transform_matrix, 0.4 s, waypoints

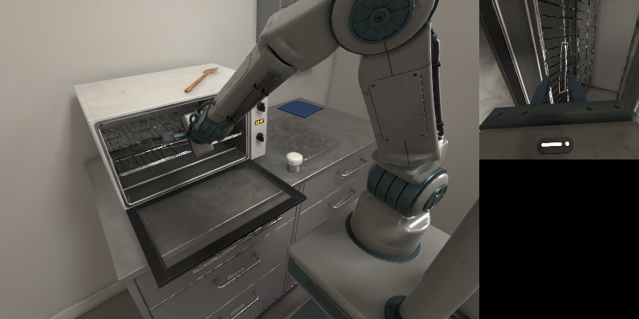R 554 272 1096, 82 0 -58, 58 0 82, 33. Camera -58 503 1444, 69 -48 -55, -58 -81 -2
matrix: 0.000 0.576 0.817 0.554 1.000 0.000 0.000 0.272 0.000 0.817 -0.576 1.096; gripper: 0.033

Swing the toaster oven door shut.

matrix: -0.001 0.569 0.822 0.459 1.000 0.003 0.000 0.309 -0.003 0.822 -0.569 1.092; gripper: 0.025
